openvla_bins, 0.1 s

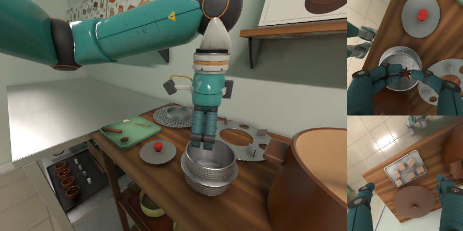R 467 131 -116, 0 91 42, -38 -39 84, 126, tips 0 -75 146, 12 74 147, -12 74 147. L 63 55 305, 0 91 42, 24 -41 88, 16, tips 0 19 130, 12 -13 130, -12 -16 130. Base. Head 42 25. Camera 269, 0 -91 -42

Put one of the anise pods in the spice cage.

128 128 128 128 128 128 255 128 128 128 128 128 128 128 128 128 131 132 127 128 126 127 2 128 128 128 128 128 128 128 128 128 128 128 128 128 128
